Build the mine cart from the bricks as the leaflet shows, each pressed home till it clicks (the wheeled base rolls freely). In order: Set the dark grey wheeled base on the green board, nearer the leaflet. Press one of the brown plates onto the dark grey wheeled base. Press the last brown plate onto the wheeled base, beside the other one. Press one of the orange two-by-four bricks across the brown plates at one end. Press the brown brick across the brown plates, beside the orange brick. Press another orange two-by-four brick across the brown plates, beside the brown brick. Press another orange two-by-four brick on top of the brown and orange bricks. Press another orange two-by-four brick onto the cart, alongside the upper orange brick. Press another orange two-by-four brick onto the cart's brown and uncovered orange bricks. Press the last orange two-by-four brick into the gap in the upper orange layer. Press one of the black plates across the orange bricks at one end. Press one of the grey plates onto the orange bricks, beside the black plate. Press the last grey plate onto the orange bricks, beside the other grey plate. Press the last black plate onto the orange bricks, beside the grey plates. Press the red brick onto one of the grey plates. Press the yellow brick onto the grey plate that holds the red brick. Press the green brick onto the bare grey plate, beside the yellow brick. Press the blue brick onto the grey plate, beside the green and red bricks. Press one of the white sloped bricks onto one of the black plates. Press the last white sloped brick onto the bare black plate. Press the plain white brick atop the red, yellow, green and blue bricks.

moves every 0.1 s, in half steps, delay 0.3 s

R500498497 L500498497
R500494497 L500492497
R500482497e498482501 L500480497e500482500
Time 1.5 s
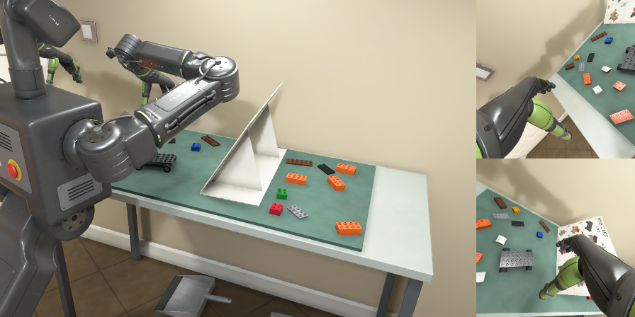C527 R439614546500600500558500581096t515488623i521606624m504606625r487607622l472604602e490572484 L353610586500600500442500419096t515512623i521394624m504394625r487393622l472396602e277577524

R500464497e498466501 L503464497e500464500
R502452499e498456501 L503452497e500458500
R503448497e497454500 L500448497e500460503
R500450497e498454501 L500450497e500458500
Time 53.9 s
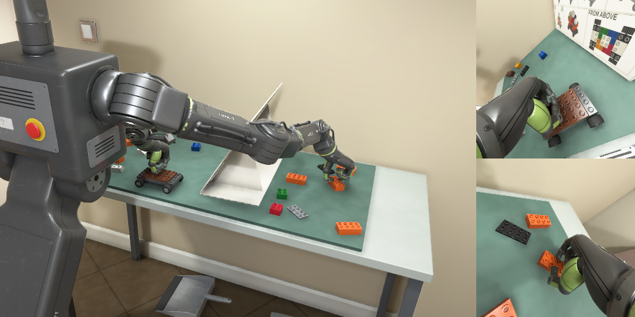C527 R584670539500600500596500527008t517531606i518563608m507545565r490542557l478541552e518605469 L441665536500600500466500406000t518462604i520450605m506457568r491460561l479461555e359638526

hold
R497488499i501492496 L496490500t501496498i499503498m500499500r499500500l501500500
R495476498499498498500 L494478505t500502501i497494500m500500505r500502503l500500502
R486462489499492498500t500507497i500494497 L478474521502502499500t500509502i496486501m500500506r500501507l500501505
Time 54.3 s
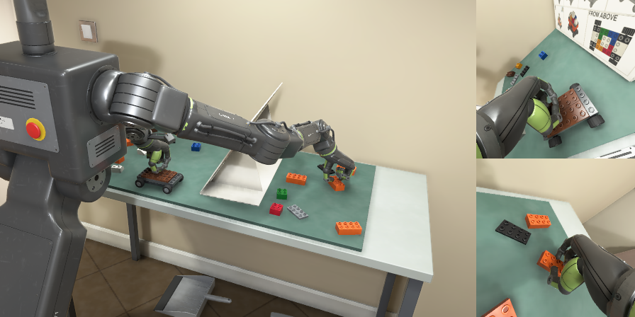C527 R584670539500600500596500527008t518531607i519563608m507545563r490543556l478542551e518604469 L441665536500600500466500406000t518462605i522451606m507456565r491459558l479460553e359638526

R472454477500482500500t500504498i500496498 L457478541502504499500t499509501i497484501m500500506r500500505
R459458466501472502500 L439486560500506500500t500508501m500500506r500500504
R446472458500466500500t501505498i501495498 L428494574500506500500t500504500i499495500r500500502l500500502e416476533
R441480456500464500500t500506497i501494497 L424498580500506500500r500500502e408472530
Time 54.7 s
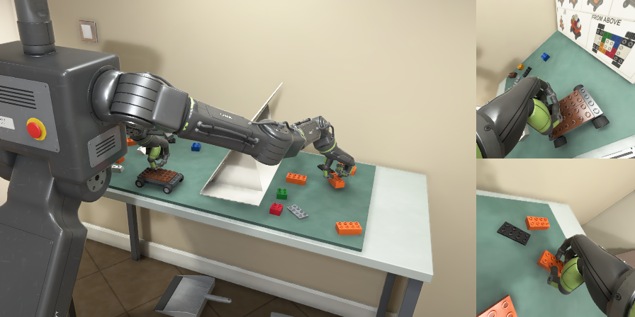C527 R582665537500600500595500531007t518531607i518563608m507545563r490543556l478542551e522602460 L438661539500600500465500406002t518466606i519442607m507456569r491461562l479460555e355636529

R440482454501462502500t500507497 L423500583499508498500l500500502e409470521
R442484454501460502500t500508497i501493497 L423502583500508500500r500499501e412466515
R442484454499460503500t501509496i502492496 L422500581500508500500
R442484454499462503500 L422500581500506500500
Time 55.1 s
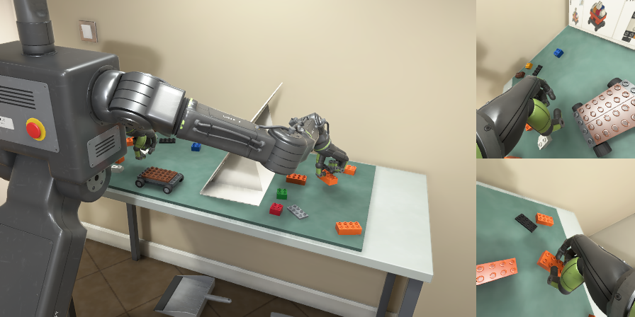C527 R571660528501600500584499554007t518531607i518563608m507545563r490543556l478542551e526596440 L423660555500600500460500408011t518472607i518434608m507457574r490460565l478461558e335631535

R442484454501462502500 L420502582500506500500
R442484454501462502500i501492496 L422500581502508499500
R442482454501462502500 L422500581502508499500
R442482454500462500500 L422500581500506500500
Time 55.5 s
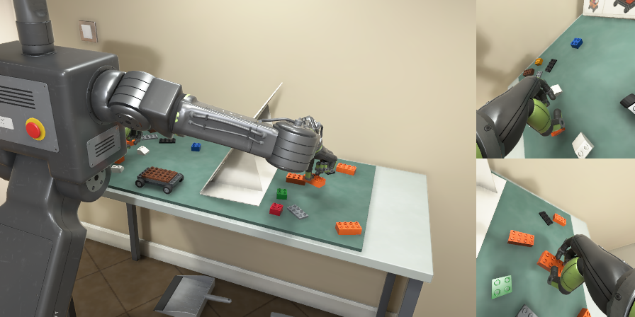C527 R559657518500600500565500576007t518531607i518563608m507545563r490543556l478542551e527584425 L406661574500600500455500411011t518472607i518434608m507457574r491459566l478461559e318622536

R444484453498462501500 L422500581500506500500
R444484453499462503500 L422502581500508500500e467462504
R443484455501462502500 L422502581500508500500
R443484455500462500500 L425500577502506499500
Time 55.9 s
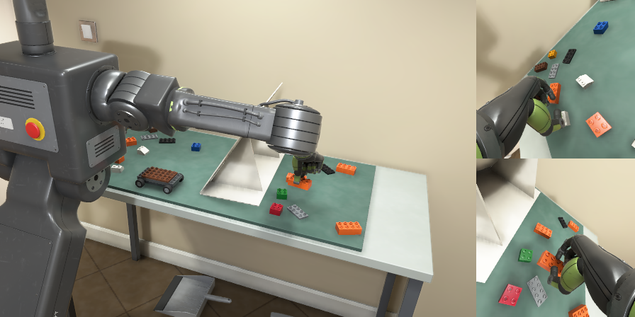C527 R547654508501600500541499591007t518531607i518563608m507545563r490543556l478542551e525571416 L390661592500600500450500413011t518472607i518434608m507457574r491459566l478461559e307614536

R443484455500462500500e482458475 L431500570502506499500
R444484453501462502500 L441504559500506500500
R444484453501462502500 L453504547500504500500
R444484453498462501500 L468506532
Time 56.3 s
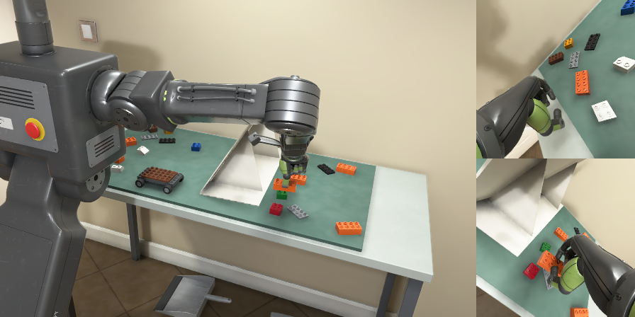C527 R536651499501600500516500599007t518531607i518563608m507545563r490543556l478542551e523561412 L375662608500600500446500416011t518472607i518434608m507457574r491459566l478461559e304609537

R445486455498462501500 L481508517502502499500
R445486455501460502500 L492508506
R445484455501460502500
R442484458498462501500
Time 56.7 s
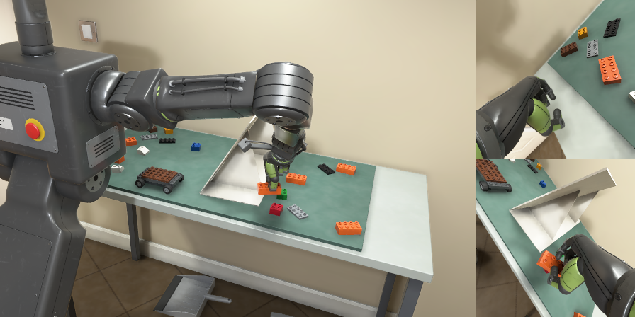C527 R524648489500600500488500599007t518531607i518563608m507545563r490543556l478542551e518555405 L365663619500600500443500418011t518472607i518434608m507457574r491459566l478461559e305607539

R440488463498462501500
R433492482500462500500
R424496506500462500500
R415502529498464501500
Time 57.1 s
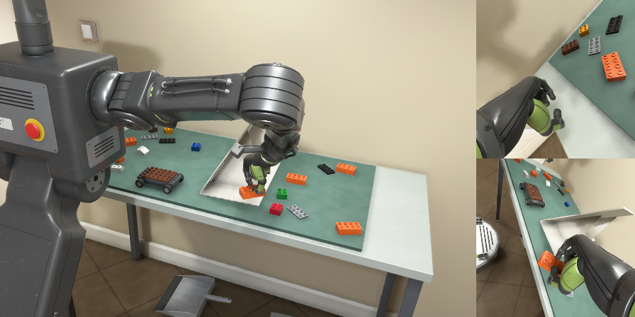C527 R510644479500600500456500590007t518531607i518563608m507545563r490543556l478542551e512553397 L364664620501600500443500418011t518472607i518434608m507457574r491459566l478461559e305608539

R410506549498466501500
R411508560501466502500
R409510560501468502500
R409510560501468502500
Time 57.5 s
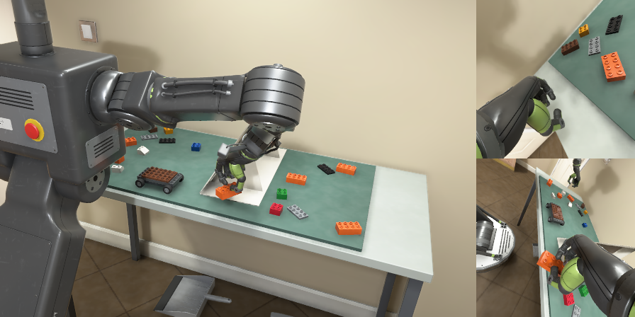C527 R495644480500600500435500576007t518531607i518563608m507545563r490543556l478542551e515555400 L364664620501600500443500418011t518472607i518434608m507457574r491459566l478461559e305608539

R410508560500468500500
R411508560502468499500
R409508560503468501500e501600620
R409508560501468502500
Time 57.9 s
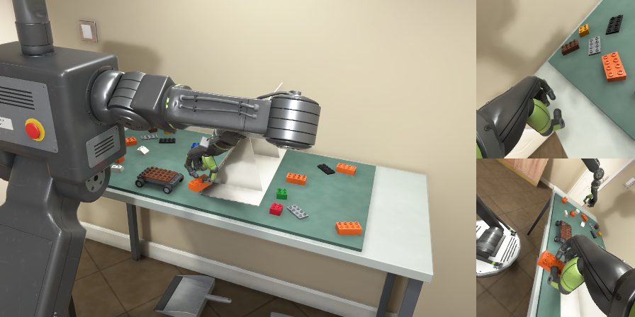C527 R473647495499600499416500554007t518531607i518563608m507545563r490543556l478542551e527580423 L364664620501600500443500418011t518472607i518434608m507457574r491459566l478461559e305608539

R409508560500468500500
R408508559502468499500
R408508559503468501500
R413508556501470502500
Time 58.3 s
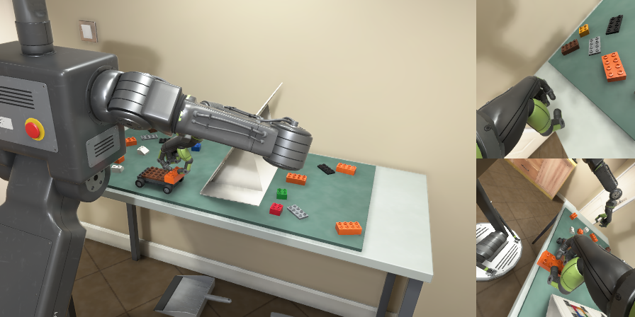C527 R453649509500600499405500532007t518531607i518563608m507545563r490543556l478542551e524601450 L364664620501600500443500418011t518472607i518434608m507457574r491459566l478461559e305608539

R420508551500472500500
R432508544502476499500
R445508533503480501500
R464508523501486502500
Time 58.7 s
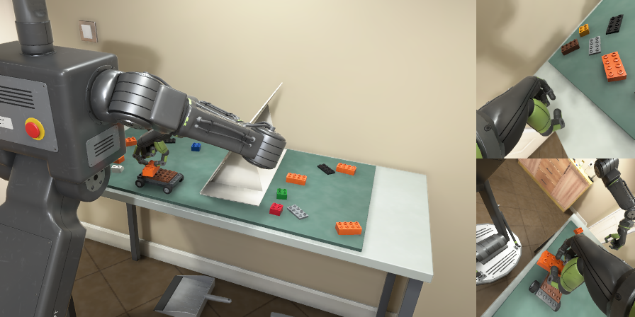C527 R435651520500600499401500512007t518531607i518563608m507545563r490543556l478542551e515609470 L364664620501600500443500418011t518472607i518434608m507457574r491459566l478461559e305608539

R481510511501492502500
R493508503
hold
hold
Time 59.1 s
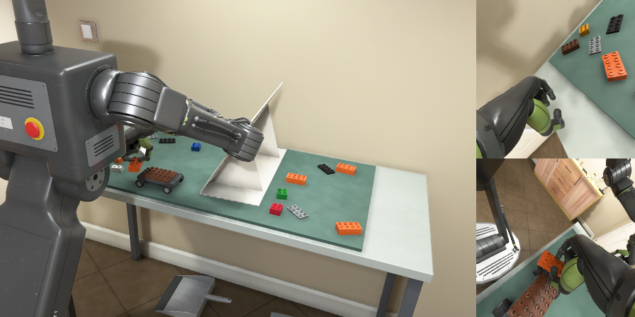C527 R422654529500600499400500495007t518531607i518563608m507545563r490543556l478542551e504613486 L363664620501600500443500418011t518472607i518434608m507457574r491459566l478461559e305608539

hold
hold
hold
R504500498 L505496498
hold
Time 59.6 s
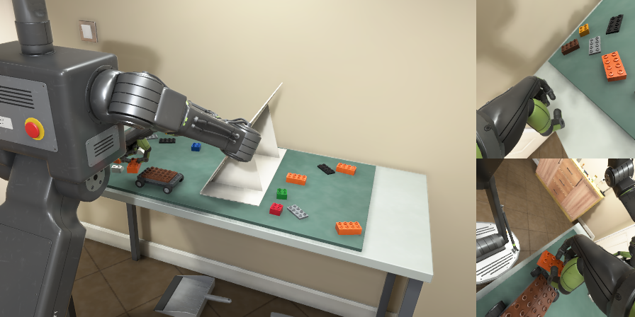C527 R422655530500600500400500495007t518531607i518563608m507545563r490543556l478542551e503614486 L363664620501600500443500418011t518472607i518434608m507457574r491459566l478461559e305608539

L503496497
hold
hold
B500501498
B502505490
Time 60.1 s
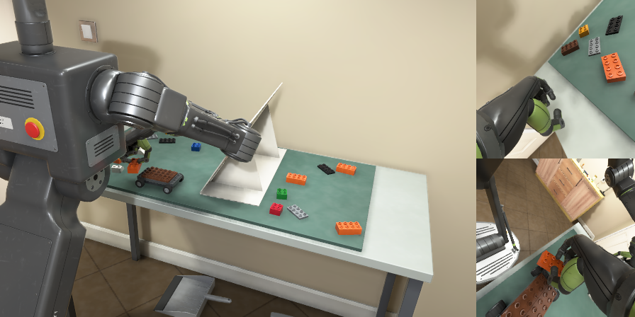C527 R422655530500600500400500495007t518531607i518563608m507545563r490543556l478542551e504614485 L364664620501600500443500418011t518472607i518434608m507457574r491459566l478461559e305608539

R501498497 B505511475
B508519459
B510525446
B512528438
B513530433
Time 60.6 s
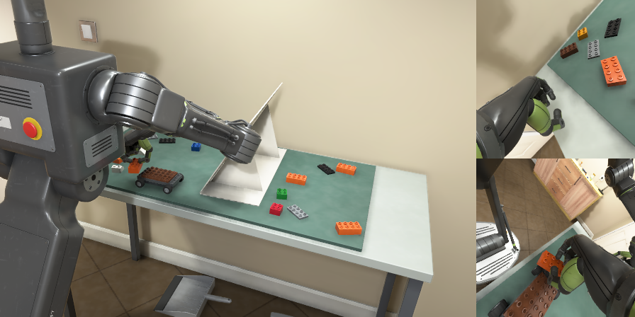C527 R424655530499600500400499500007t518531607i518563608m507545563r490543556l478542551e502614481 L371664623501600500439501421011t518472607i518434608m507457574r491459566l478461559e308608549

B513530433
B512528438
B510523448
B508517461
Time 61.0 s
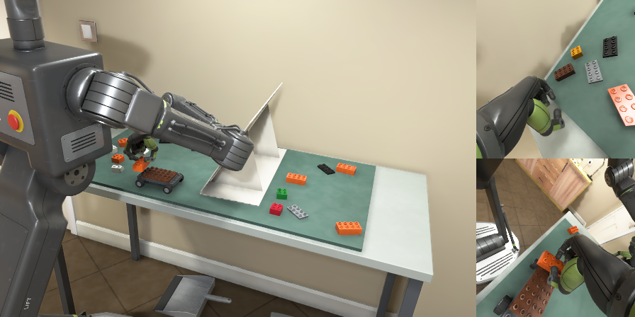C527 R428655534500600500402500519007t518531607i518563608m507545563r490543556l478542551e496614469 L394664636501600500425500434011t518472607i518434608m507457574r491459566l478461559e319608574

R501496493500500500500 B505511476
hold
hold
R494504497500502500500 L503494497500502500500 B500500500
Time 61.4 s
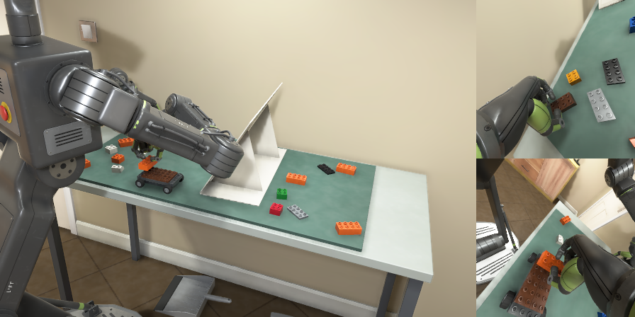C527 R433655536500600500406500533007t518531607i518563608m507545563r490543556l478542551e491613463 L414664641501600500416500446011t518472607i518434608m507457574r491459566l478461559e329608589

R492512500500504500500 L510496501501504499500
R492514506500504500500 L510498507500504500500
R493510504503504500500 L506498505500504500500
R496504499
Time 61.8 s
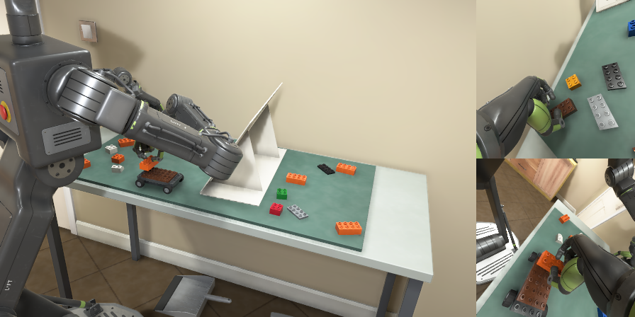C527 R432655535500600500406500535007t518531607i518563608m507545563r490543556l478542551e491614463 L415664641500600500415500447011t518472607i518434608m507457574r491459566l478461559e329608590

R498500496500500500500 L501496496
hold
hold
hold
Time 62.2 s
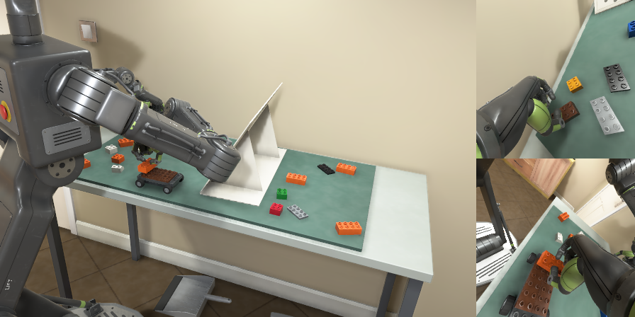C527 R431658536500600501407499537007t518531607i518563608m507545563r490543556l478542551e490615463 L417664642501600500414501450011t518472607i518434608m507457574r491459566l478461559e331608590

hold
hold
R501498496500498500500 L494502495500498500500
R505500494500496500500 L487506493500496500500
R508502494500494500500 L481512494500494500500
